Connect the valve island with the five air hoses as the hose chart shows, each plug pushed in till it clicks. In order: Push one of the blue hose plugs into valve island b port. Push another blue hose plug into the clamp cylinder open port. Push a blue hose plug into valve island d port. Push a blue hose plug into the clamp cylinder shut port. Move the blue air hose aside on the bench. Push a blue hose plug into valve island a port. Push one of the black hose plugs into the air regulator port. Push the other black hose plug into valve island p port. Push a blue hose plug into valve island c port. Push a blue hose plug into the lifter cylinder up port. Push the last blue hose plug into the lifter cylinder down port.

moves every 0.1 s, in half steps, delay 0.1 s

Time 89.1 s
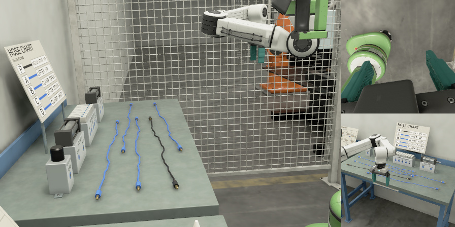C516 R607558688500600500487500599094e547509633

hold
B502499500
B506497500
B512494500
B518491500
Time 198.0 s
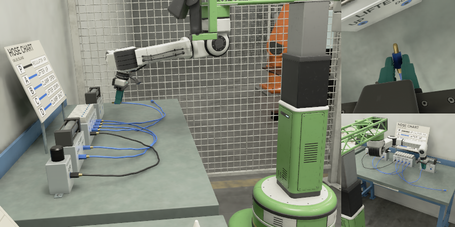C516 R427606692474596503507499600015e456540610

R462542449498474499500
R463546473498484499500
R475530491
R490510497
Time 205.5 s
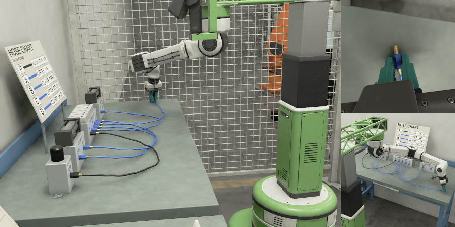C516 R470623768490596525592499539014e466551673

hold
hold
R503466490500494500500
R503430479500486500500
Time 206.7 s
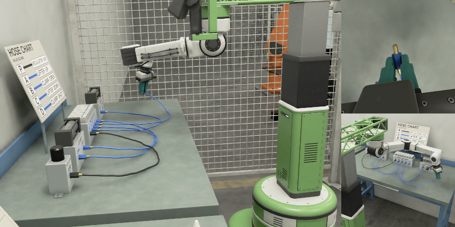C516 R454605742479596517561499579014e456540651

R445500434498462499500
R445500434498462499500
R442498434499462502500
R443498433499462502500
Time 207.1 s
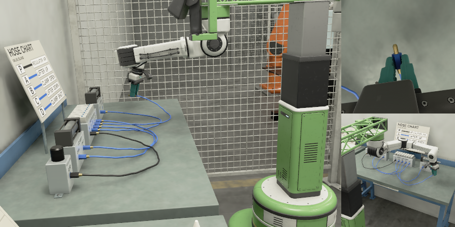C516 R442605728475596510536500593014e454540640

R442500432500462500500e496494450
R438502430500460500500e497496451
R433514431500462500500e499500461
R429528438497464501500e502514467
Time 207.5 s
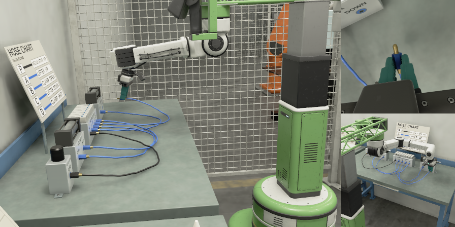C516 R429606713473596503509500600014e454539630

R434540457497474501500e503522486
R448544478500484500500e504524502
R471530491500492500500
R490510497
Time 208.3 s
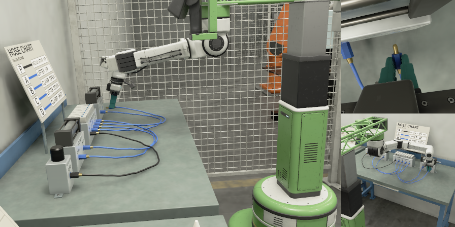C516 R417614707473596498494501600014e454544629

R485500507
R486498504
R486498501
R484498500
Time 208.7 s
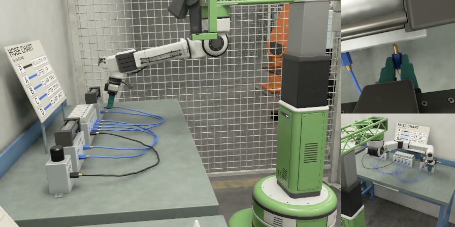C516 R414614708473596499494500600014e454544631

R482498499
R482500499
R480500498
R476500498
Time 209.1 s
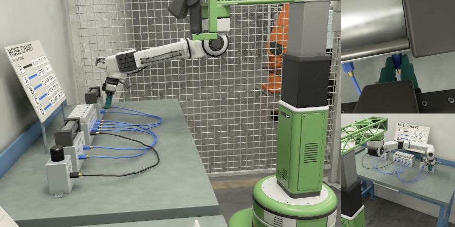C516 R411614708474596499494500600014e454544632

R476500498
R473500499
R474500497
R482500499
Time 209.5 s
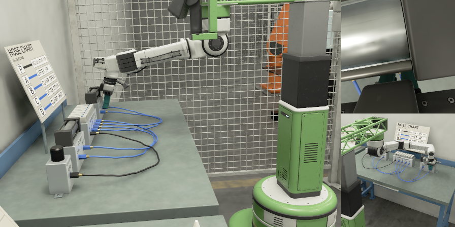C516 R409614708475597498494500600014e454545633

R489500499
R496500500
R500500500
R502500501
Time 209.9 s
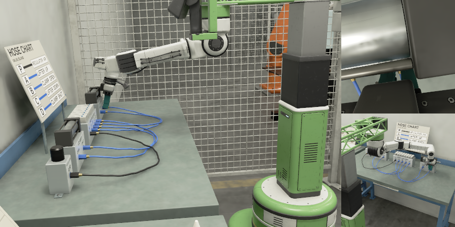C516 R409614708474596499494500600014e454545632

hold
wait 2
R503500499500500500518
hold
hold
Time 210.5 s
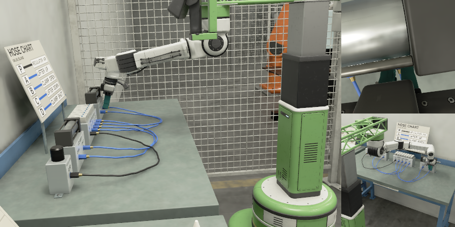C516 R409614708473596499494500600014e454545632

hold
R500498500
Re498490499
hold
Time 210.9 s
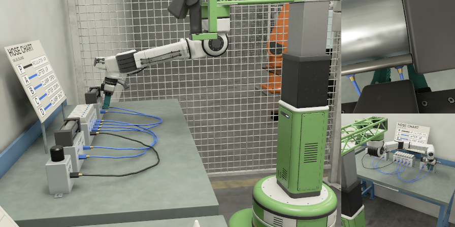C516 R410614708473596499494500600032e454544632

hold
hold
R516476500
R534450500500500500540
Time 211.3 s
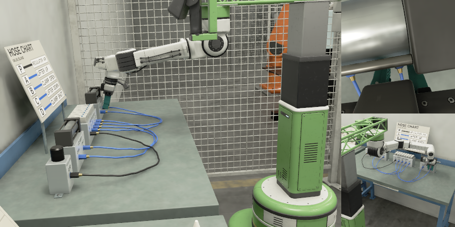C516 R411612708473596499494500600032e454543632

R546434503500500500540
R555432503500500500540
R567436502500500500540e497464485
R574442502500500500540e498464492
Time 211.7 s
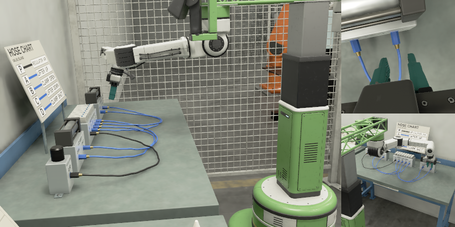C516 R422598708472596499494499600043e453536628

R579450505498500499540e498470499
R579454505498500499540e498474499
R571460504500500500533e499478502
R554470502e498482504
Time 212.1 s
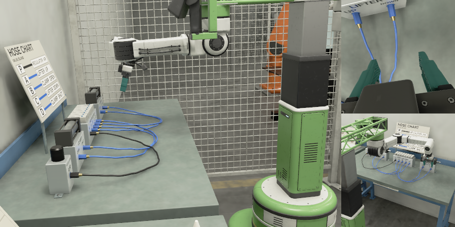C516 R438589709472596499494499600079e453530627

R530484503e498490504
Re500498504
hold
hold
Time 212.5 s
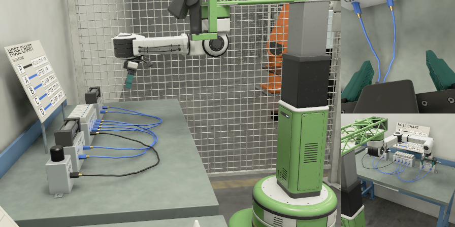C516 R442587710472596499494499600094e453529628

hold
hold
hold
hold
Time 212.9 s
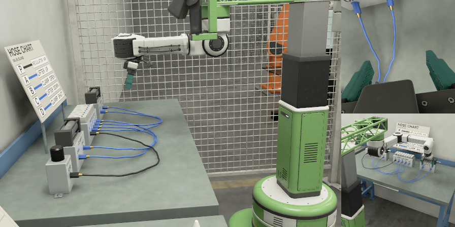C516 R442587710472596499494500600094e453529628

hold
hold
hold
hold
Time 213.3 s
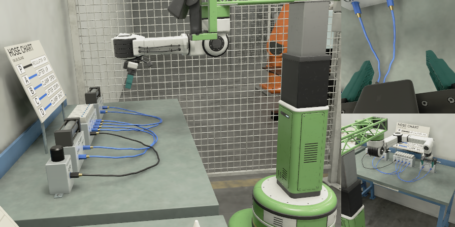C516 R442587710472596499494500600094e453529628

done
